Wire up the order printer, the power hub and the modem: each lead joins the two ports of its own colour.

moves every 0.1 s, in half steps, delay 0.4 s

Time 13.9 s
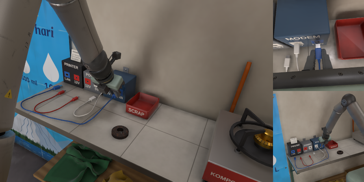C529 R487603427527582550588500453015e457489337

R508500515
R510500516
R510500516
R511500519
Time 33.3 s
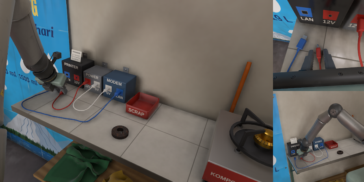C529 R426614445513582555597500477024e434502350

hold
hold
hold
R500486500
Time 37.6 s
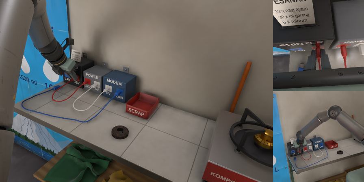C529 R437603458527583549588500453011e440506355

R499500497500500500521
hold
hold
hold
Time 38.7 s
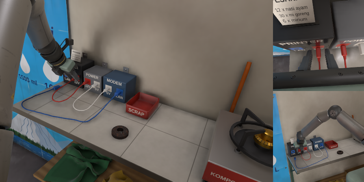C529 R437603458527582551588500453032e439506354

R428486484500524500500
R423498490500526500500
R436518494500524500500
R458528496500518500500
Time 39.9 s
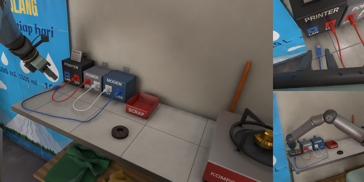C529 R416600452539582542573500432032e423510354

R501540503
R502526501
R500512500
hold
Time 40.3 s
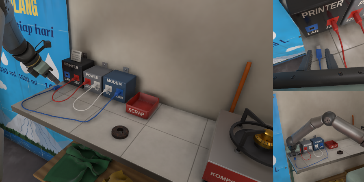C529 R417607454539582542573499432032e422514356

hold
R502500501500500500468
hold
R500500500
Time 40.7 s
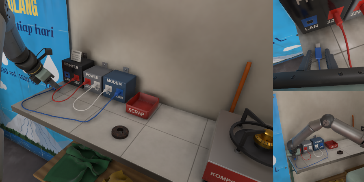C529 R417614454540582542574499432032e421518358

hold
hold
hold
R500484500
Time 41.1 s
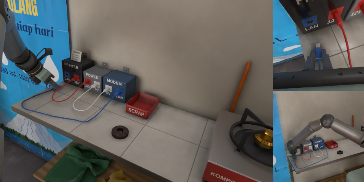C529 R417614454540582542574499432015e421518358

R500470500500496500500
R503460504502484501500
R508460511501470503500e539462487
R516466518501468503500e547470493
R523476526500472500500
R516490523500484500500
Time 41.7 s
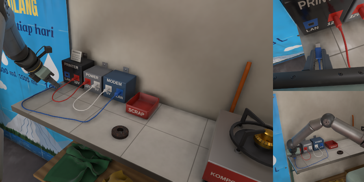C529 R417610454539582543574499433015e422516357

R510496516
R505500509
hold
hold
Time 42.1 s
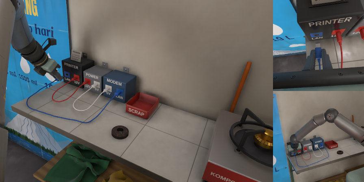C529 R420604457529582550586501449015e431509355

hold
hold
hold
hold
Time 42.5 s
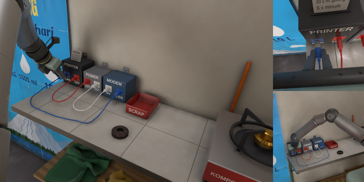C529 R422603460527582551588501453015e432510356

R498500499
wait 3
R502500501
R505502504499498497500
R506502507
R505502509500500500500
R504500511
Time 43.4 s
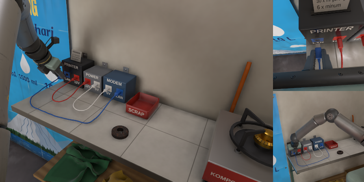C529 R422603460527582551588501453015e432510356

R506500511
R507498510
R507500510
R507500512
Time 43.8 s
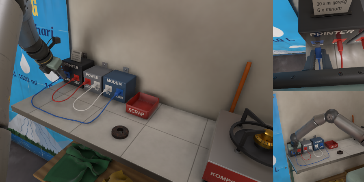C529 R423603462527582551588500453015e432511357

R508500515
R510500516
R511502519
R512502521
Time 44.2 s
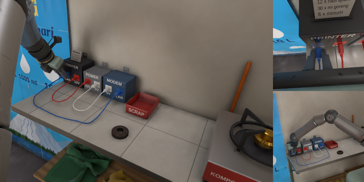C529 R423603464527582551588500453015e433513358

R512502521
R513502524
R516502527
R518502533
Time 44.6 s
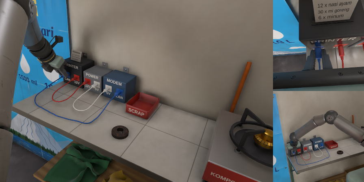C529 R424603465527582550588500453015e434514359

R501502503503500499500
hold
R503502504
hold
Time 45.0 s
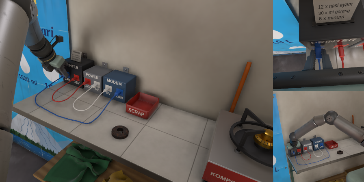C529 R424603465527583549588499453015e434515360

hold
hold
R504500502503500499500
R501500498
hold
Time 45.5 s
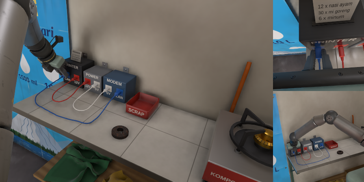C529 R424603465527582550588499453015e434514359

hold
R501500498500500500513
hold
hold
hold
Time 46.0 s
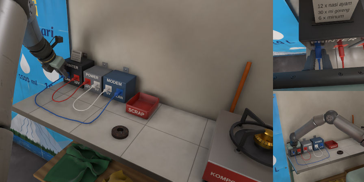C529 R424603465527582551588500453015e433514359

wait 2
R496486494
R493468486
R490450480
R488440474
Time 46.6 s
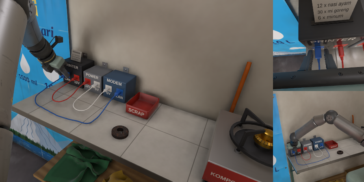C529 R424603465527582551588500453028e433513359

R483434466
R477432459
R474438452
R474444448500500500500
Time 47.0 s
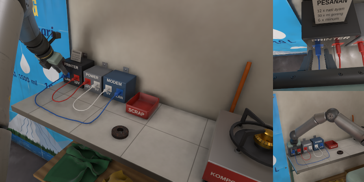C529 R423596462527582551588500453028e433509355

R478454457
R484466468
R491484482
hold
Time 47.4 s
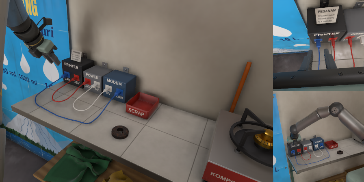C529 R418582453527582551588500453028e433498346

hold
hold
hold
hold
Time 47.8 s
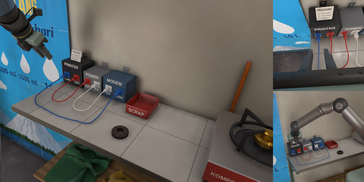C529 R414574446527582551588500453028e433492339

hold
hold
hold
hold
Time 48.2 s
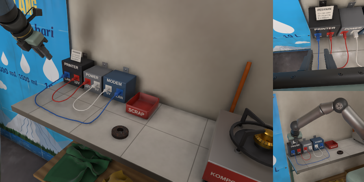C529 R414574446527582551588500453028e433492339

hold
hold
hold
hold
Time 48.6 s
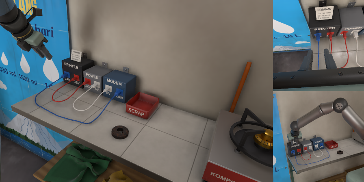C529 R414574446527582551588500453028e433492339

done
